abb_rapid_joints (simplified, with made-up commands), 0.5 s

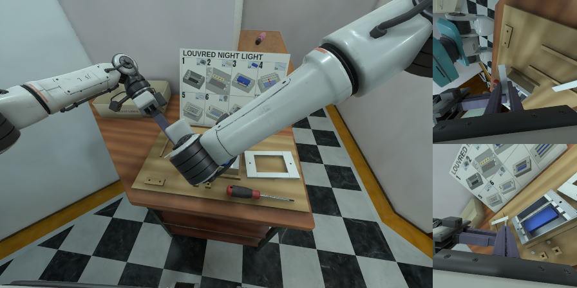R joints 114 -5 -121 110 -133 64 3, 487 108 929, 73 24 -64, -42 -57 -70, 2. L joints 82 35 -87 61 -50 94 -37, 481 140 915, -42 -58 -70, 73 24 -64, 17. Torso joints 332. Base. Head 4 48. Camera 149 5 1299, 67 4 -74, 6 -100 0
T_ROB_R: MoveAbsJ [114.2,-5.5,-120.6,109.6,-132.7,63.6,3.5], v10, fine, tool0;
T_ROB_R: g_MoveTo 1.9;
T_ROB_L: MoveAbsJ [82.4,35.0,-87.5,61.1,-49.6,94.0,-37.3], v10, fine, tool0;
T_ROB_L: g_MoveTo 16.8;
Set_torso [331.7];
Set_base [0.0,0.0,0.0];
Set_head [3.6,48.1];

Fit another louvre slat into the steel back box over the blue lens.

T_ROB_R: MoveAbsJ [114.2,-5.5,-120.6,109.6,-132.6,63.6,3.4], v10, fine, tool0;
T_ROB_R: g_MoveTo 0.0;
T_ROB_L: MoveAbsJ [82.3,35.0,-87.3,60.7,-49.4,94.1,-37.8], v10, fine, tool0;
T_ROB_L: g_MoveTo 28.8;
